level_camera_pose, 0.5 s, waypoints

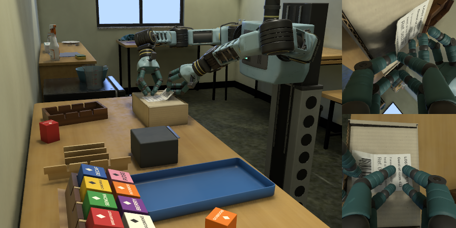R -77 326 1335, 12 85 -52, -93 -9 -36, 9, tips 19 -13 131, 19 13 131, -19 14 131, -19 -14 132. L -1 317 1362, -75 58 33, -66 -71 -26, 0, tips 18 3 129, 19 -8 130, -19 -5 131, -19 5 131. Base. Camera 1234, 0 30 95, 100 -1 0
R481582584512585448407491464009t500500500i500500500m500500500r500500500 L500579590425558533434429474000t500500500i500500500m500500500r500500500 B500500500

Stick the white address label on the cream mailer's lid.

R481583584519585450407500464009i500500501m500500499r500501500 Lt500491496i500516491m500520488r500480488
